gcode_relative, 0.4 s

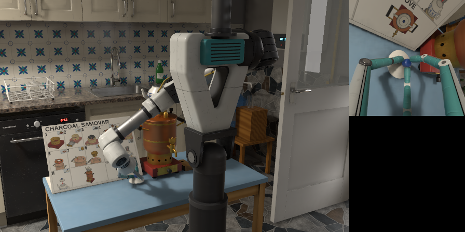R 565 -25 36, 55 -55 -63, -39 -83 39, 17, tips 0 -15 199, 12 7 199, -13 9 199. Base. Camera -771 621 698, 82 -52 -25, -54 -84 1

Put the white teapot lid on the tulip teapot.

G91 G1 X-7.4 Y-1.9 Z69.8 A0.0 B0.2 C3.2 S2.1
M100 (thumb) 0.0 -2.5 1.0
M100 (index) 2.7 2.2 1.0
M100 (middle) -3.8 1.8 2.0
